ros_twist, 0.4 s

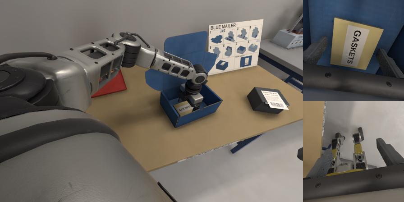R 321 -139 312, -1 0 -100, -1 -100 0, 91. L 512 191 17, 0 0 -100, -41 -91 0, 101. Base. Head 43 49. Camera 97 53 520, 48 45 -75, 68 -73 0

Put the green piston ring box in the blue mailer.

right_twist: {linear: {x: 0.000, y: 0.000, z: 0.000}, angular: {x: 0.00, y: 0.00, z: 0.00}}
right_gripper: {position: 0.091}
left_twist: {linear: {x: 0.000, y: 0.000, z: 0.084}, angular: {x: 0.00, y: 0.00, z: 0.00}}
left_gripper: {position: 0.101}
cmd_vel: {linear: {x: 0.000, y: 0.000}, angular: {z: 0.000}}
head: {pan: 0.00, tilt: 0.00}
